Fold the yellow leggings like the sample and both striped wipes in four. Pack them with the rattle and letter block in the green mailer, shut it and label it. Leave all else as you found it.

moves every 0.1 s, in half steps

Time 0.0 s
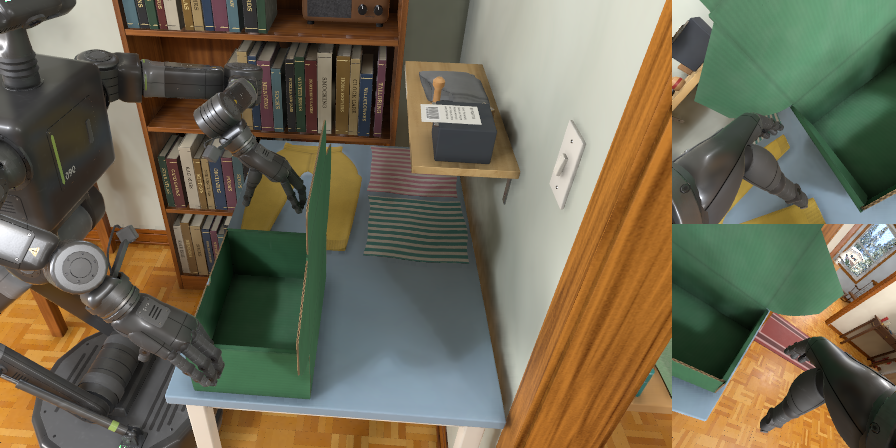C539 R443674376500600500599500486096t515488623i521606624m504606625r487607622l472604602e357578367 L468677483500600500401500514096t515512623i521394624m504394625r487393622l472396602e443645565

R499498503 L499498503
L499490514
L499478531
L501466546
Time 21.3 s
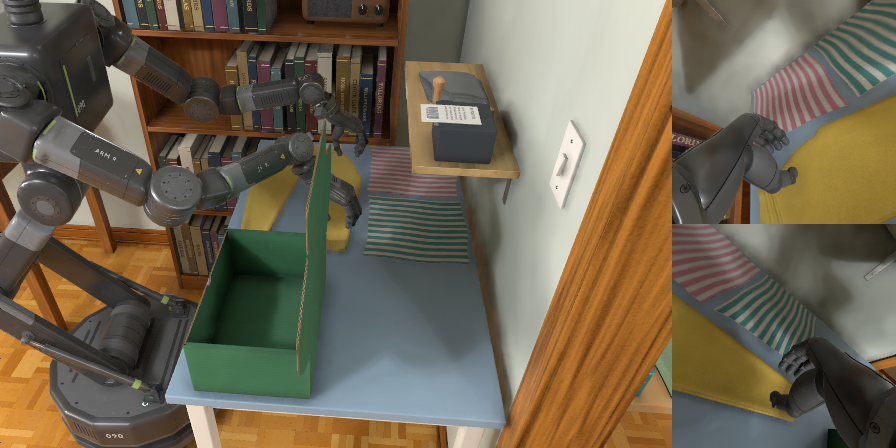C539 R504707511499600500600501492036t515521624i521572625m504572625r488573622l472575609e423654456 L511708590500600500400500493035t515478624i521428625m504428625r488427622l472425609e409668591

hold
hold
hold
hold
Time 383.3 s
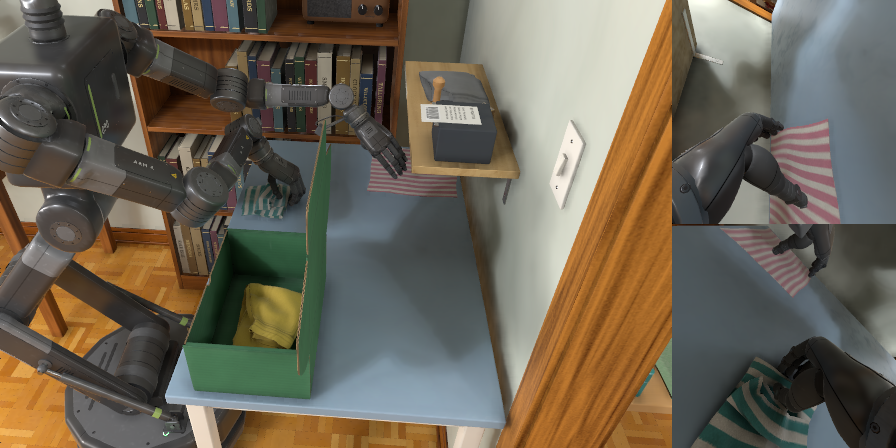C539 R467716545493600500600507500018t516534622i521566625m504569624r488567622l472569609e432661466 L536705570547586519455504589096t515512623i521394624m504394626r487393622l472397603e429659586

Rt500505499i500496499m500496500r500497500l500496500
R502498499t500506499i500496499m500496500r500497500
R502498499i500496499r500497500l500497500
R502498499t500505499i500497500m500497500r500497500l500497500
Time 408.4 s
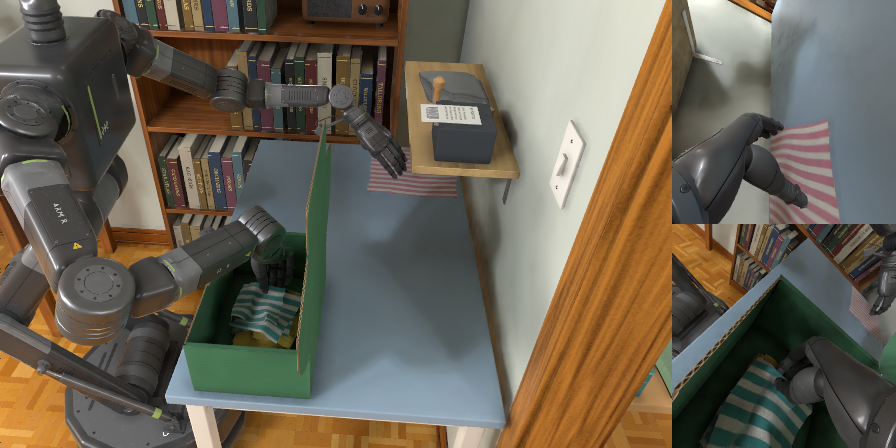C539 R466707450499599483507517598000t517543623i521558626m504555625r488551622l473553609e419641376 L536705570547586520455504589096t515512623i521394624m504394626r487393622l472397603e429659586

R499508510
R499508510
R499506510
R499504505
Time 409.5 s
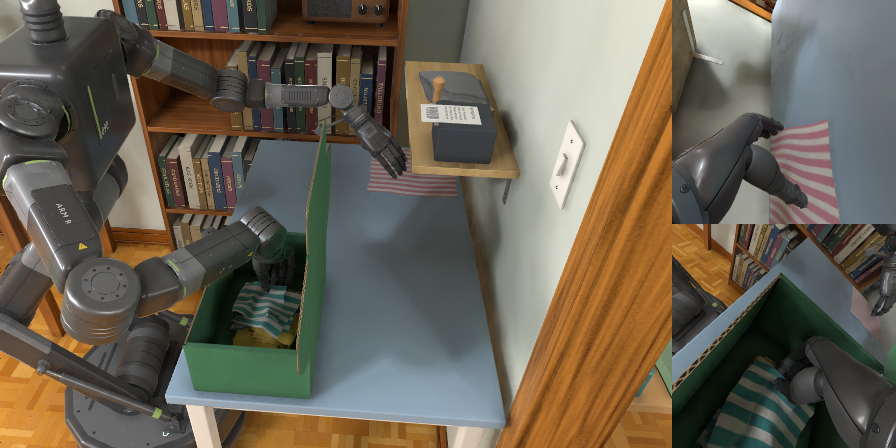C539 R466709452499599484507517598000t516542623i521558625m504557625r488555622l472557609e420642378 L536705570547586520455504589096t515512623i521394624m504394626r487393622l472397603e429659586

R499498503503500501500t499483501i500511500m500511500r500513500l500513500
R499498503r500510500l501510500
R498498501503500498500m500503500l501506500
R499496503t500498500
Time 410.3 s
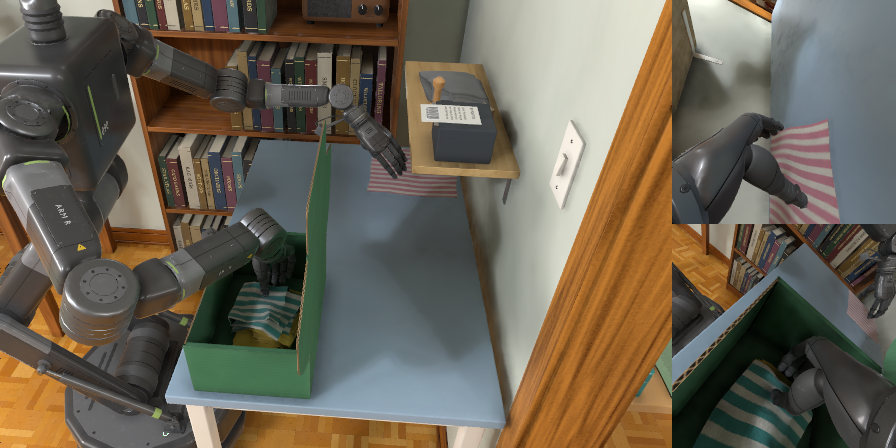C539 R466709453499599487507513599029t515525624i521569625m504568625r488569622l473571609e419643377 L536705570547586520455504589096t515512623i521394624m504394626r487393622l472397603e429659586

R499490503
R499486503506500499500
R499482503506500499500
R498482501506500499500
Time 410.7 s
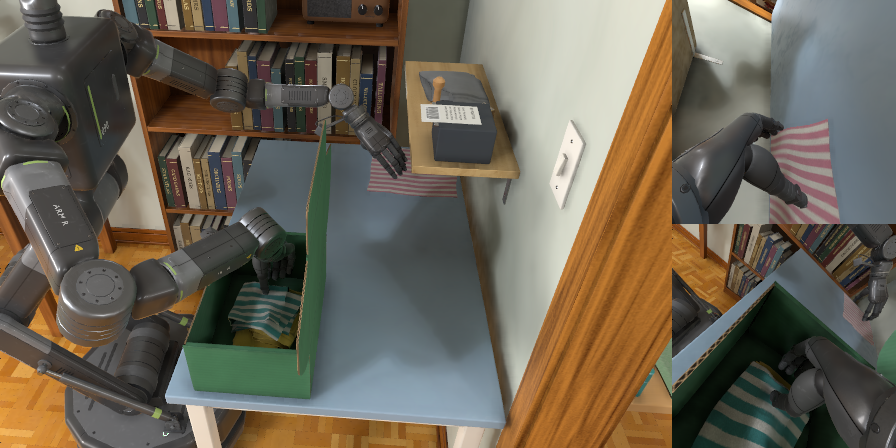C539 R466707454499600491507509599035t515522624i521572625m504572625r487573622l473574609e418642376 L536705570547586519455504589096t515512623i521394624m504394626r487393622l472397603e429659586

R497482502506500499500
R498482501507500500500t500497500i500503500m500503500r500502500l500503500
R496470498507502500500
R497456495m500502500
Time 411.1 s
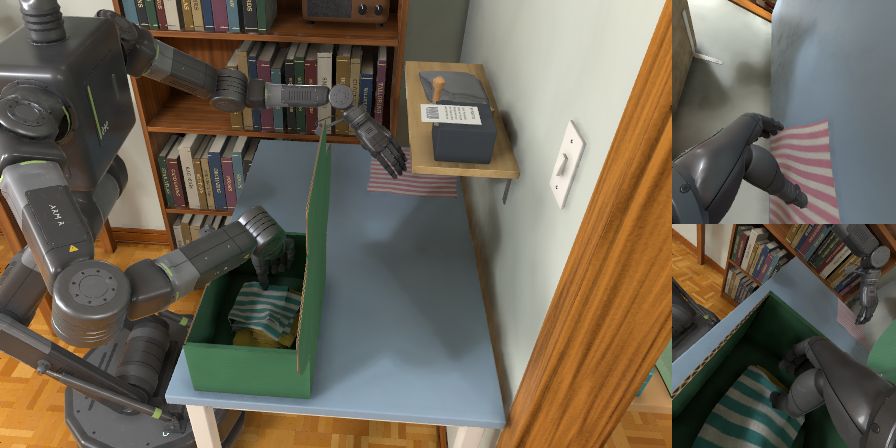C539 R466703454499600495508505600039t515520624i521574625m504574625r487574622l473576609e417641375 L536705570547586520455504589096t515512623i521394624m504394626r487393622l472397603e429659586

R496448493503502498500
R496448493504502500500
R496448493504502500500
R496448493504502500500
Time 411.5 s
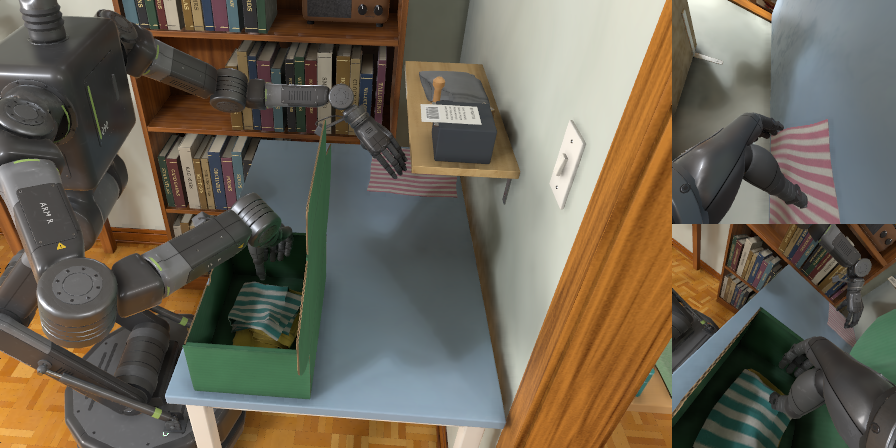C539 R465693453500600498509502600040t515519624i521574625m504575625r487575622l473577609e415637372 L536705570547586520455504589096t515512623i521394624m504394626r487393622l472397603e429659586

R498448492e496474489
R495448496503504501500t500497500i500503500m500503500r500503500l500503500
R494448506503508501500t500493500i500506500m500506500r500507500l500507500
R492448518502514499500
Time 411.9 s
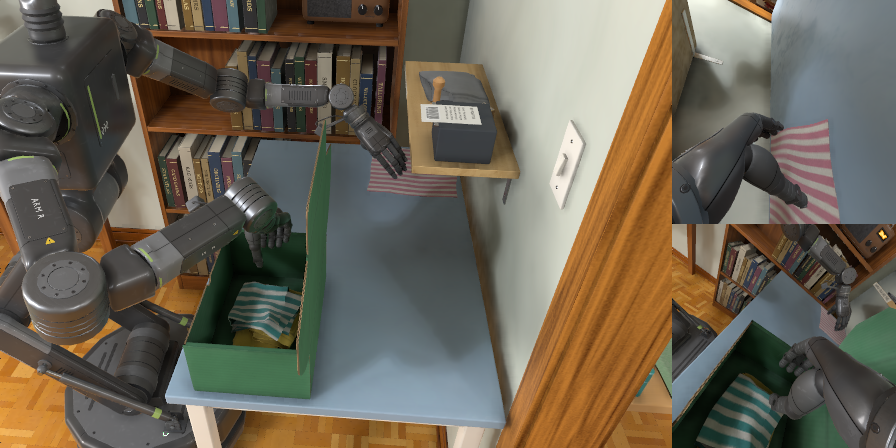C539 R465683452500600500512500599046t515517624i521577625m504577625r487578622l473580610e414633370 L536705570547586520455504589096t515512623i521394624m504394626r487393622l472397603e429659586

R490448527500516500500
R489448529500518500500
R490448527500518500500
R489452525500516500500
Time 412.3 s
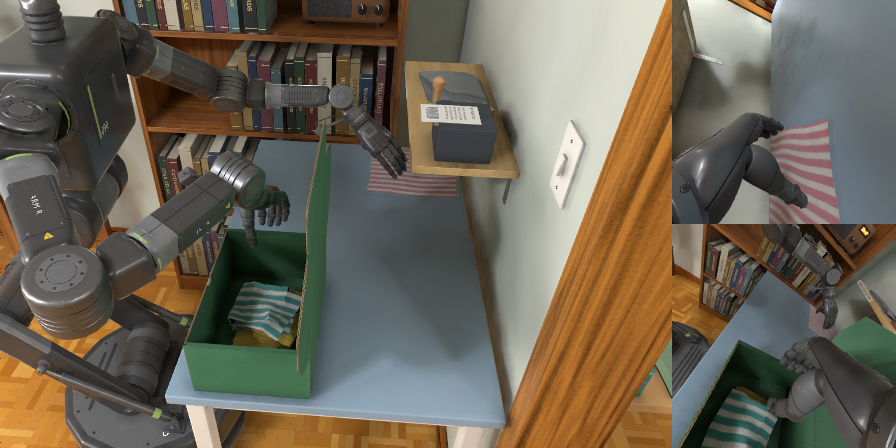C539 R463673457500600500524500597053t515513624i521580625m504580625r487581622l473583609e416630370 L536705570547586520455504589096t515512623i521394624m504394626r487393622l472397603e429659586

R491466517
R495486507500504500500
hold
hold
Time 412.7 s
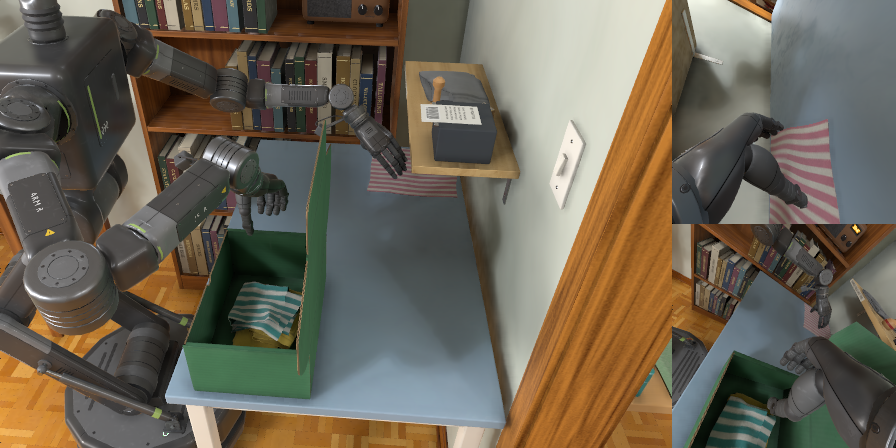C539 R463669459500600500528500596053t515513624i521580625m504580625r487581622l473583609e417629371 L536705570547586520455504589096t515512623i521394624m504394626r487393622l472397603e429659586

hold
hold
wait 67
L501508502
L505518504
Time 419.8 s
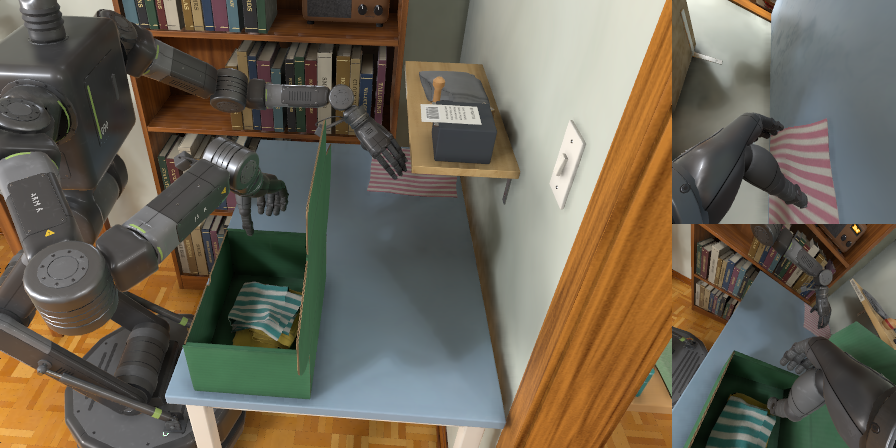C539 R463669459500600500528500596053t515513624i521580625m504580625r487581622l473583609e417629371 L537706570547586519456504589096t515512623i521394624m504394626r487393622l472397603e429659586

L508526507503500501500
L508526507
L507526505
L506522506
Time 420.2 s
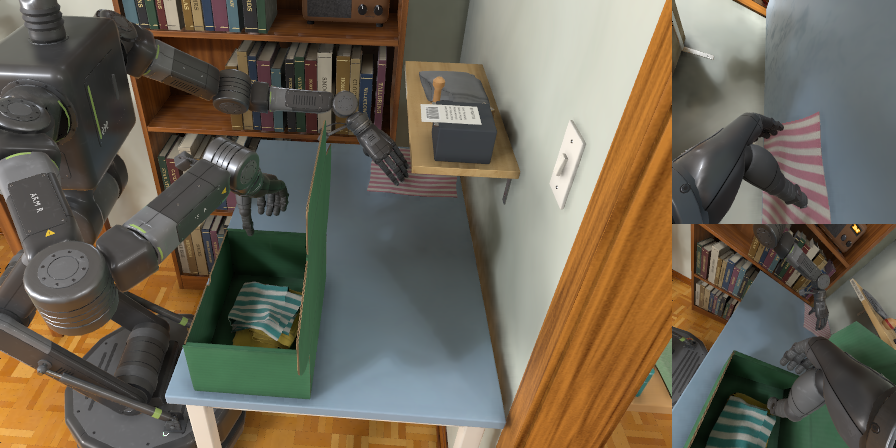C539 R463669459500600500528500596053t515513624i521580625m504580625r487581622l473583609e417629371 L539712572546586520456503590096t515512623i521394624m504394626r487393622l472397603e432658583

L504514502
hold
L498498501
hold
hold
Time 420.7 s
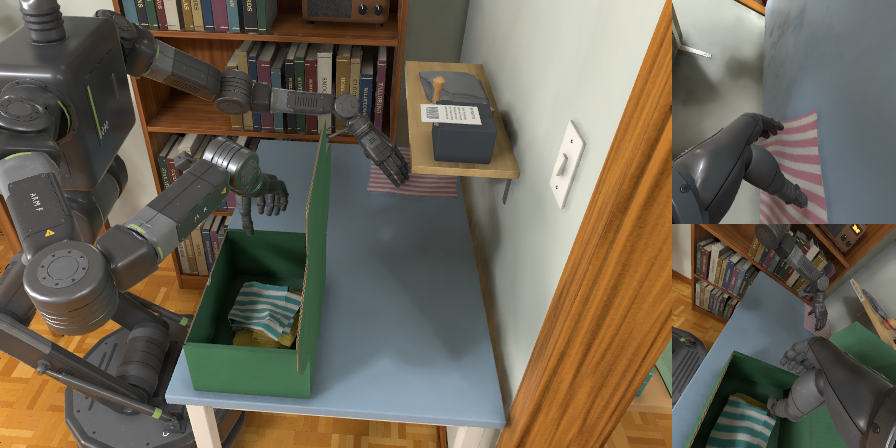C539 R463669459500600500528500596053t515513624i521580625m504580625r487581622l473583609e417629371 L539713572546586521455503590096t515512623i521394624m504394626r487393622l472397603e433658581

hold
L498502501
L498506501
L499506498
L499506498
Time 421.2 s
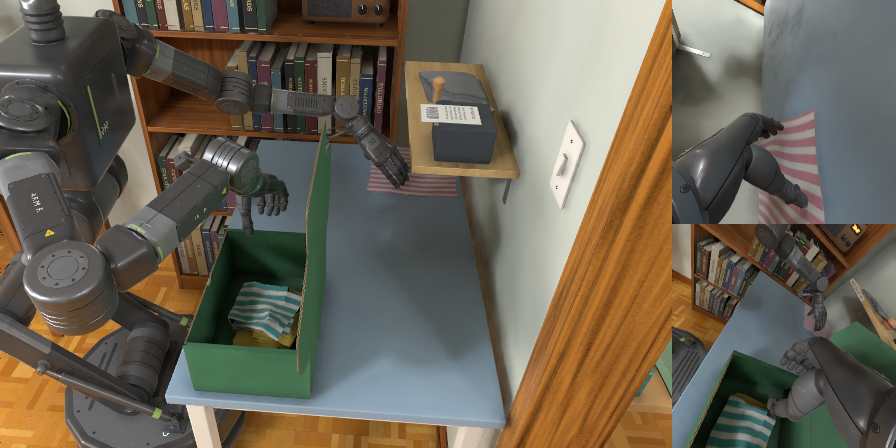C539 R463669459500600500528500596053t515513624i521580625m504580625r487581622l473583609e417629371 L539714572546586521456502590096t515512623i521394624m504394626r487393622l472397603e433658580

L497508499
L498508501
hold
hold
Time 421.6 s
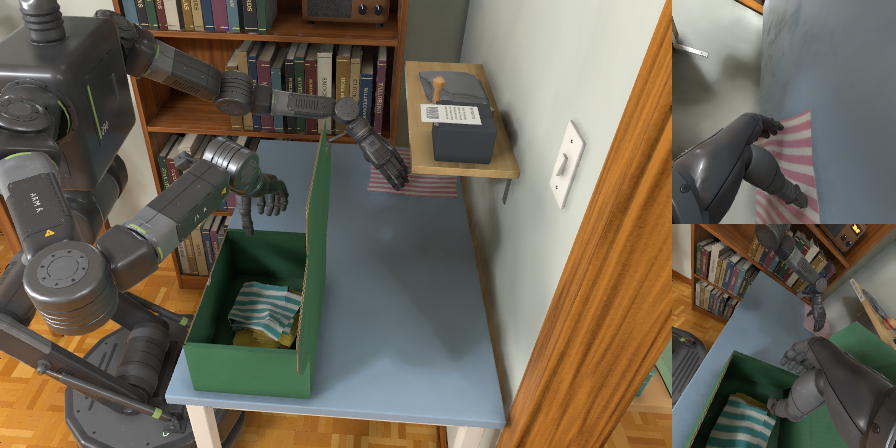C539 R463669459500600500528500596053t515513624i521580625m504580625r487581622l473583609e417629371 L539716572546586520456503590096t515512623i521394624m504394626r487393622l472397603e434658580

hold
Lt501501500
L495500499
L490500494
L485500495
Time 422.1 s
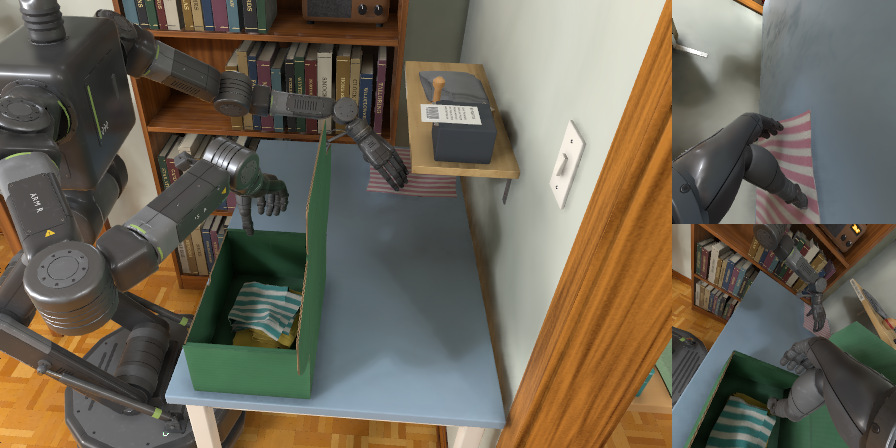C539 R463669459500600500528500596053t515513624i521580625m504580625r487581622l473583609e417629371 L538716571546586521455502590096t515513623i520394624m504394626r487393622l472397603e433659580

L484500493
L479500491i501500500
L472500488
L467500487501502502500
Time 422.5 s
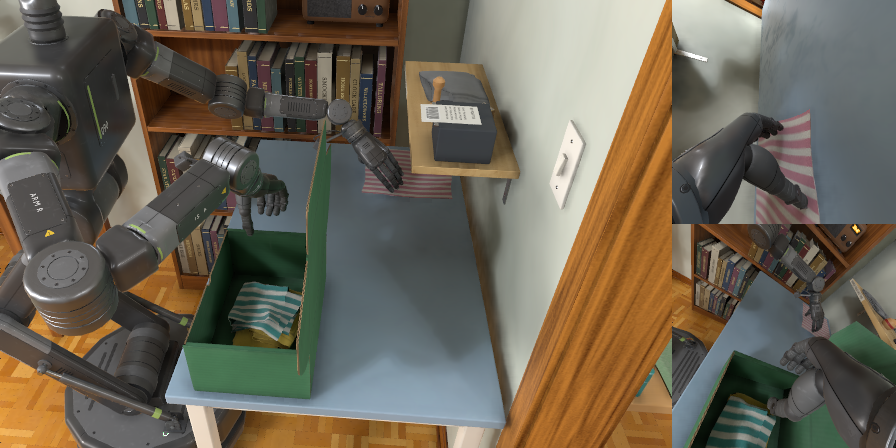C539 R463669459500600500528500596053t515513624i521580625m504580625r487581622l473583609e417629371 L534716569546586521455503589096t514513623i520394624m504394626r487393622l472397603e428662583

L466500485499502503500t502499500
L467502487
L466502485i502500500
L466500485
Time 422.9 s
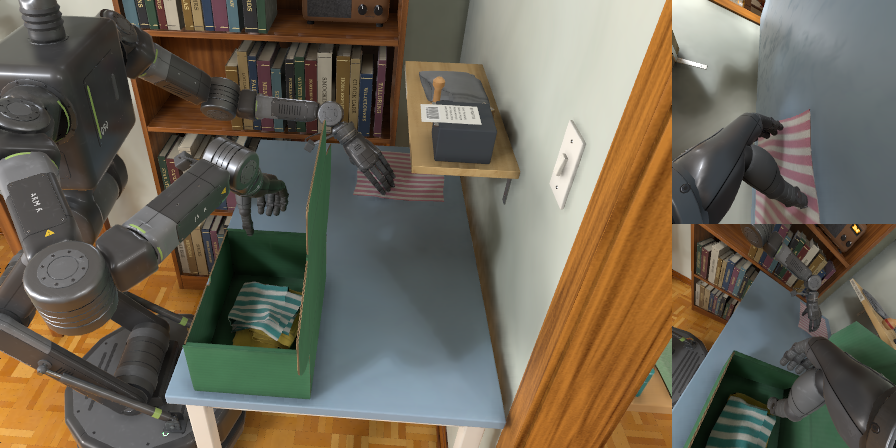C539 R463669459500600500528500596053t515513624i521580625m504580625r487581622l473583609e417629371 L528716566546587520456502590096t515512623i521393624m504394626r487393622l472397603e422666587

L466500485
L466502485499500503500i501501500
L466502485
L464502486499502503500
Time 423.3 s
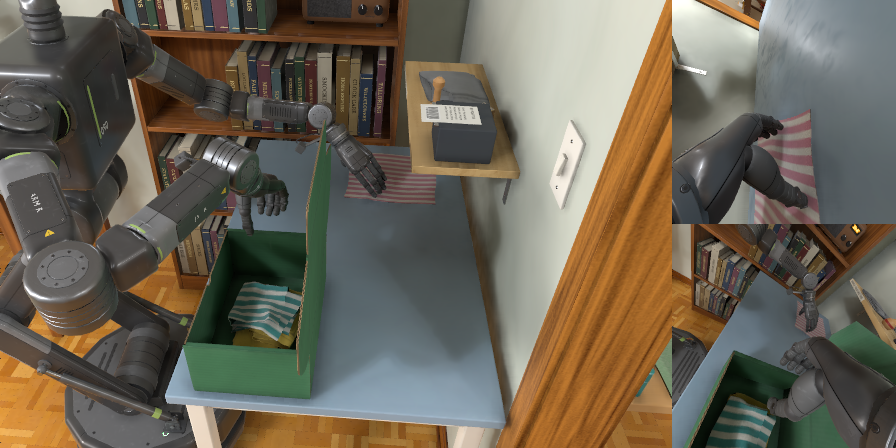C539 R463669459500600500528500596053t515513624i521580625m504580625r487581622l473583609e417629371 L523716564545587520456502590096t515512623i521394624m504394626r487393622l472397603e417668590

L466502485i501501500
L467500487i501502501
L467502487t502499500i501504501
L466502485499500503500i501506502
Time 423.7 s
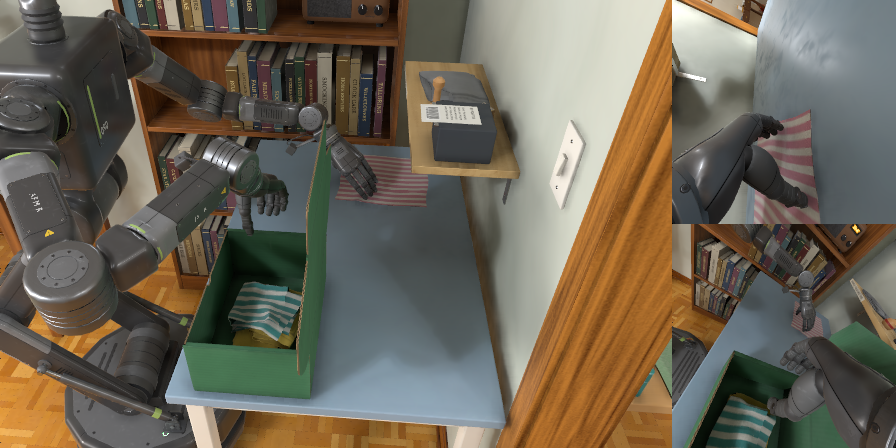C539 R463669459500600500528500596053t515513624i521580625m504580625r487581622l473583609e417629371 L516716560545587519457503590096t515512623i521396624m504394626r487393622l472397603e412670592

L466502485t502498500i501506502
L466502485t502497501i501506502
L466502485i501506502
L466504485499502503500i501506502
